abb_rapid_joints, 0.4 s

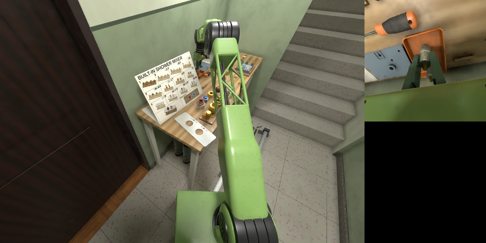R joints -5 58 54 0 68 -52, 1109 94 61, 0 0 -100, -84 55 0, 21. Torso joints 573. Camera 18 197 641, 66 2 -75, 3 -100 0
MoveAbsJ [-5.1,57.8,54.1,0.0,68.0,-51.8], vmax, fine, tool0;
g_MoveTo 21.0;
Set_torso [572.6];

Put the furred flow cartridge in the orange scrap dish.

MoveAbsJ [-5.1,58.1,54.7,0.0,67.1,-51.8], vmax, fine, tool0;
g_MoveTo 0.0;
